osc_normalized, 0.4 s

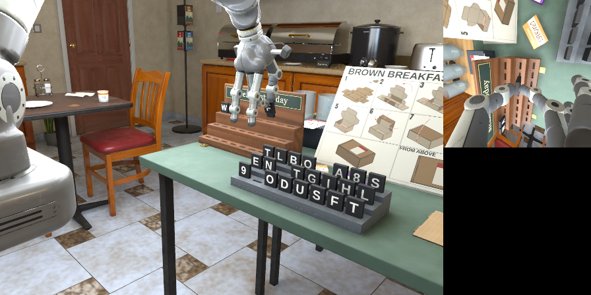R 745 -25 185, 43 -3 -90, -90 6 -43, 6, tips 0 -15 176, 30 111 167, 0 14 178, -30 111 168. Base. Camera -73 -571 340, 72 63 -29, 66 -75 1

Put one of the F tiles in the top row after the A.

[0.246, 0.542, -0.011, -0.001, -0.076, -0.006, 1.00, 0.000, 0.000, 0.000, 0.000, 0.000, 0.000, 0.000, 0.000, 0.000, 0.000, 0.000, 0.000, 0.000, 0.000, 0.000]
